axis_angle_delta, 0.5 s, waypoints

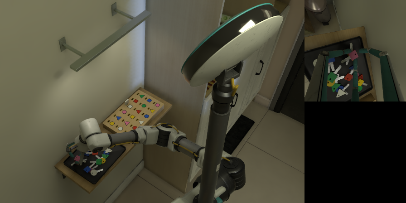R 637 192 26, 29 19 -94, 86 -47 17, 30, tips 0 -22 199, 18 10 199, -19 12 199. Base. Camera -318 538 1514, 51 -43 -74, -62 -78 3

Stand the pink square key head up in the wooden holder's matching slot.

position: -0.1 -0.1 3.1; rotation: -0.25 0.02 0.97 1.8; gripper: 2.5; thumb: 0.0 0.3 0.0; index: -0.3 -0.1 0.0; middle: 0.3 -0.3 -0.1
base: 0.0 0.0 0.0
